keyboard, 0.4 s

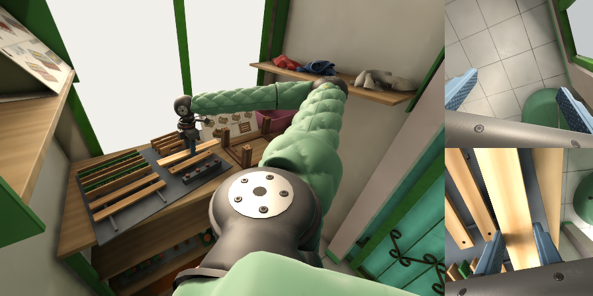R -142 479 682, 0 100 0, 61 0 -80, 39. L -528 608 -407, -11 98 -14, 7 15 99, 110. Base. Head -72 34. Camera 660, 0 56 83, 100 0 0

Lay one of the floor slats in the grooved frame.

R> d80 w81 e2 x9
